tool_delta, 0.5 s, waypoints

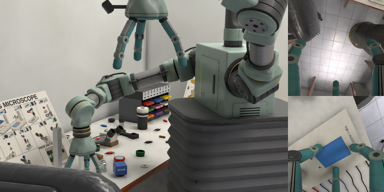R -189 598 1456, 7 100 -4, -2 -4 -100, 71, tips 0 -43 146, 38 22 147, -38 21 146. L 6 132 1007, 1 100 0, -24 0 97, 142, tips 0 82 147, 71 -41 147, -71 -41 147. Base. Camera 638, 0 21 98, 100 -2 0

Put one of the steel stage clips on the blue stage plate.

R501500488500499496494t500504500i495498500m504498500 L500500500 B500500500
